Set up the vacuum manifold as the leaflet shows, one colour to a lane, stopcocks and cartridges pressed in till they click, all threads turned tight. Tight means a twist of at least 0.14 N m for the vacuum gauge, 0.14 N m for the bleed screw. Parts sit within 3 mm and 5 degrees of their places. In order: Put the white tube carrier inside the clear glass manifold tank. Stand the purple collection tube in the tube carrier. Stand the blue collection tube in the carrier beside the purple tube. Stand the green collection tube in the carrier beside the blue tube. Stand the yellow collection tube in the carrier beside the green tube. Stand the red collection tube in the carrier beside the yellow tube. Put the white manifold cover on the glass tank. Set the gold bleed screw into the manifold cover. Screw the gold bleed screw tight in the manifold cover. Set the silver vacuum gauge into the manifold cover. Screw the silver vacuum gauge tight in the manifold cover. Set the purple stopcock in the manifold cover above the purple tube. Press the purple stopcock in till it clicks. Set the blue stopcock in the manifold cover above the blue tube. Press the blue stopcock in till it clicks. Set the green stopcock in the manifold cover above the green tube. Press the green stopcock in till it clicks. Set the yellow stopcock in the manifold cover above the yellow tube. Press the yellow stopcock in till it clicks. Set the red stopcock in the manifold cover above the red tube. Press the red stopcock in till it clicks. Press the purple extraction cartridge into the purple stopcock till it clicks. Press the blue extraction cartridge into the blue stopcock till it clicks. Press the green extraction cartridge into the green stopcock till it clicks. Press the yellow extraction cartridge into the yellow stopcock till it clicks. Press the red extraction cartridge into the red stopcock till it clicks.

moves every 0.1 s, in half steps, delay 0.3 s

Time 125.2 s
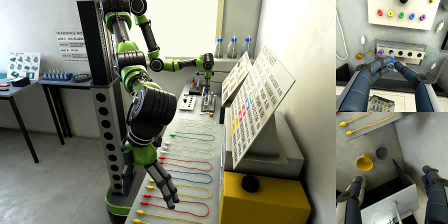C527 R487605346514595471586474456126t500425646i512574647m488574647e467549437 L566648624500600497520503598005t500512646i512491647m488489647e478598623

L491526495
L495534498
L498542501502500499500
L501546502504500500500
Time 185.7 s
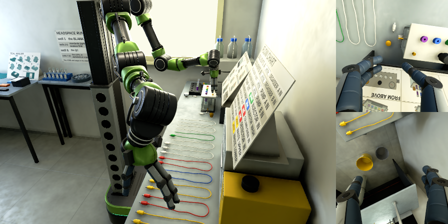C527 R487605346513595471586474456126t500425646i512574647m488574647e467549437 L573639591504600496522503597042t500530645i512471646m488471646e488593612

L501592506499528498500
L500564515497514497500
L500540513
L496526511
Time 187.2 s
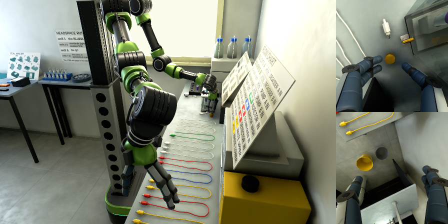C527 R487605346514595471586474456126t500425646i512574647m488574647e467549437 L571672586500600500560500580042t500530645i512471646m488471646e486594611

L494532501
L494536501
L496532500
L496526502
hold
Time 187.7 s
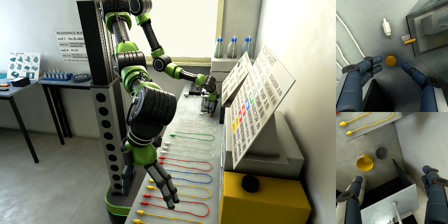C527 R487605346514595471586474456126t500425646i512574647m488574647e467549437 L571674586500600500560500580042t500530645i512471646m488471646e486594610

L499506503
hold
hold
hold
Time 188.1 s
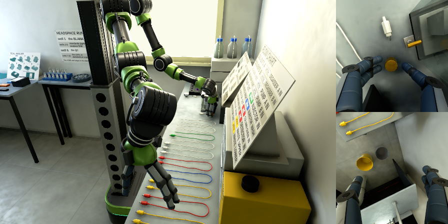C527 R487605346514595471586474456126t500425646i512574647m488574647e467549437 L570679586500600500560500580042t500530645i512471646m488471646e488593610

Lt500496500i500505500m500505500
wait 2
Lt500496500i500504500m500505500
Lt500496500i500504500m500504500
Li500504500m500504500
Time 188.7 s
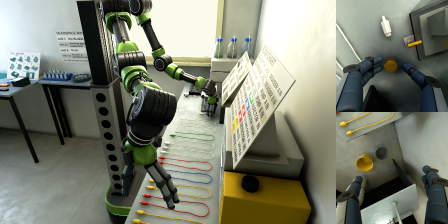C527 R487605346514595471586474456126t500425646i512574647m488574647e467549437 L571679586500600500560500580036t500528645i512474646m488474646e488593610

Lt500496500i500504500m500504500
Lt500496500i500504500m500504500
Li500504500m500504500
Lt500496500i500505500m500505500
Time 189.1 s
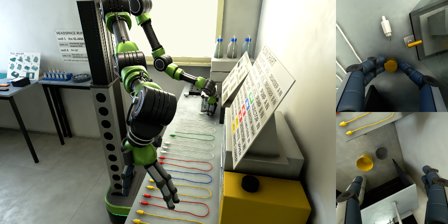C527 R487605346514595471586474456126t500425646i512574647m488574647e467549437 L571679586500600500560500580028t500523645i512479646m488478646e488593610

Lt500498499i500502499m500502499
Lt500489496i500507497m500507497
Lt500482492i500513495m500513495
Lt500480491i500515494m500515494
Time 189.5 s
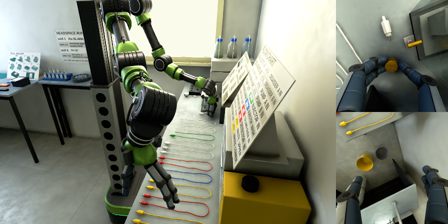C527 R487605346514595471586474456126t500425646i512574647m488574647e467549437 L571679586500600500560500580022t500521645i512482647m488482647e488593610

L498498501t500481492i500516494m500516494
hold
Lt500483493
hold
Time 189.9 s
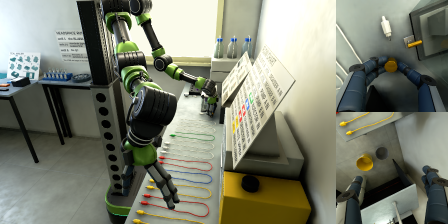C527 R487605346514595471586474456126t500425646i512574647m488574647e467549437 L571679586500600500560500580018t500518644i512482646m488482646e488593610

hold
L497484499
L497464495502500499500
L494432487504500498500
L493406485504496500500
L497382499504490500500
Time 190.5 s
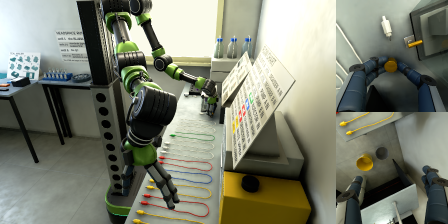C527 R487605346514595471586474456126t500425646i512574647m488574647e467549437 L570679586500600500560500580018t500518644i512483646m488483646e488593610

L504368522500480500500
L510362550498472501500
L511368572496462502500
L512388583496450502500
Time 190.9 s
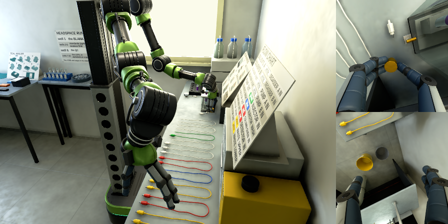C527 R487605346514595471586474456126t500425646i512574647m488574647e467549437 L570664584501600503558498581018t500518644i512483646m488483646e484594610

L514414588496438502500
L516450587498436501500
L516480583500440500500
L510506566500454500500
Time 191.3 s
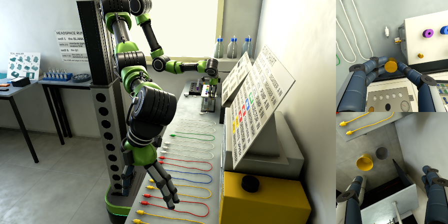C527 R487605346514595471586474456126t500425646i512574647m488574647e467549437 L572644594500600500539499592018t500518644i512483646m488483646e486594613

L506518546500470500500
L503520525500484500500
L500518513
L499512507502496499500
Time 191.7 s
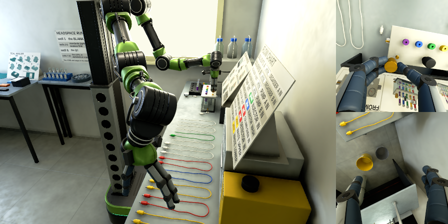C527 R487605346514595471586474456126t500425646i512574647m488574647e467549437 L574641606500600500509500600018t500518644i512483646m488483646e491593616

hold
hold
hold
hold
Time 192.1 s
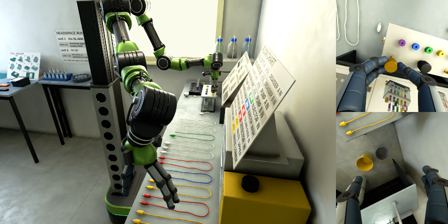C527 R487605346514595471586474456126t500425646i512574647m488574647e467549437 L575643609500600500504500600018t500518644i512483646m488483646e491593616

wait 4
L496502502493500499500
L495504503490500498500
L495506504490500498500
L495506504
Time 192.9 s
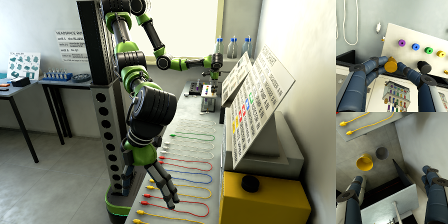C527 R487605346514595471586474456126t500425646i512574647m488574647e467549437 L575644608500600500504500600018t500518644i512483646m488483646e491593616

L497506503
hold
L498504501
hold
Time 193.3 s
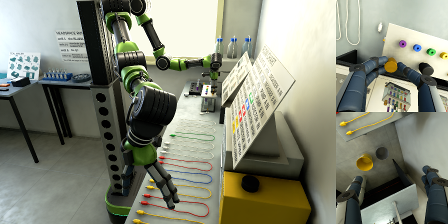C527 R487605346514595471586474456126t500425646i512574647m488574647e467549437 L574645609501600496504504600018t500518644i512483646m488483646e490593617

L496502502
L496502502t500484494
L497502503
L499502503
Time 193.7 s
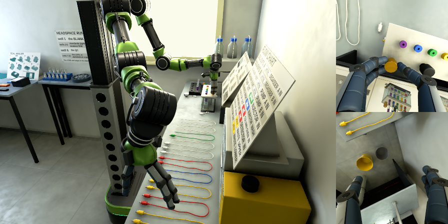C527 R487605346514595471586474456126t500425646i512574647m488574647e467549437 L574646609501600496504504600018t500518644i512483646m488483646e490593617

hold
hold
hold
L498500501504500500500
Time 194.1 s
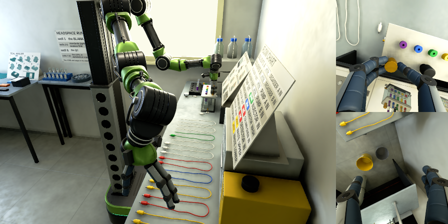C527 R487605346514595471586474456126t500425646i512574647m488574647e467549437 L574646609501600496504504600018t500518644i512483646m488483646e489594617

L498500501508508503500
L497500499507542501500
L498498501504582500500
L498498501502614499500t500485494i500515494m500515494
L497498503502630499500
